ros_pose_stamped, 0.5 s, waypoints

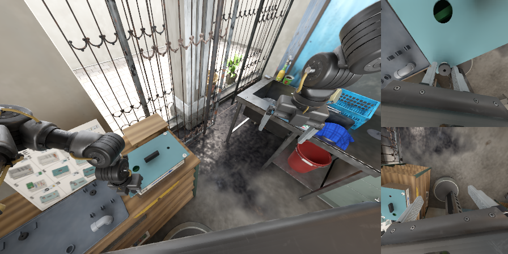R 358 -350 431, 0 0 -100, -58 -81 0, 110. L 344 206 156, 0 0 -100, -16 -99 0, 36. Base. Camera 128 -12 769, 66 -10 -74, -15 -99 0
right_pose: {position: {x: 0.3577, y: -0.3504, z: 0.4309}, orientation: {x: 0.952, y: -0.306, z: -0.002, w: 0.000}}
right_gripper: {position: 0.1100}
left_pose: {position: {x: 0.3444, y: 0.2056, z: 0.1561}, orientation: {x: 0.997, y: -0.079, z: -0.001, w: 0.002}}
left_gripper: {position: 0.0364}
base: {forward: 0.0000, left: 0.0000, turn_left: 0.000}

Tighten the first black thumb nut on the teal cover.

right_pose: {position: {x: 0.3578, y: -0.3504, z: 0.4309}, orientation: {x: 0.952, y: -0.306, z: -0.002, w: 0.000}}
left_pose: {position: {x: 0.3443, y: 0.2056, z: 0.1566}, orientation: {x: 0.882, y: 0.471, z: 0.001, w: 0.002}}
base: {forward: 0.0000, left: 0.0001, turn_left: 0.000}
